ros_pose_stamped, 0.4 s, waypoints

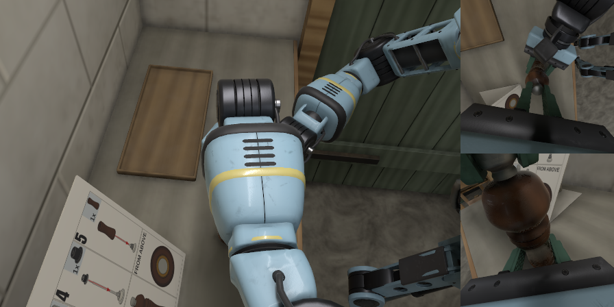R 460 -75 56, 51 69 -51, 80 -59 0, 46. L 456 -81 181, -1 0 -100, -90 43 0, 21. Base. Camera 462 279 766, 2 -60 -80, -99 -9 5
right_pose: {position: {x: 0.4600, y: -0.0755, z: 0.0558}, orientation: {x: -0.775, y: -0.391, z: -0.444, w: 0.224}}
right_gripper: {position: 0.0459}
left_pose: {position: {x: 0.4563, y: -0.0811, z: 0.1808}, orientation: {x: 0.535, y: -0.845, z: -0.001, w: 0.003}}
left_gripper: {position: 0.0209}
base: {forward: 0.0000, left: 0.0000, turn_left: 0.000}

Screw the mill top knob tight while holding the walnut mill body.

right_pose: {position: {x: 0.4605, y: -0.0753, z: 0.0554}, orientation: {x: -0.776, y: -0.390, z: -0.442, w: 0.224}}
right_gripper: {position: 0.0355}
left_pose: {position: {x: 0.4560, y: -0.0819, z: 0.1798}, orientation: {x: 0.137, y: -0.991, z: 0.002, w: 0.000}}
left_gripper: {position: 0.0121}
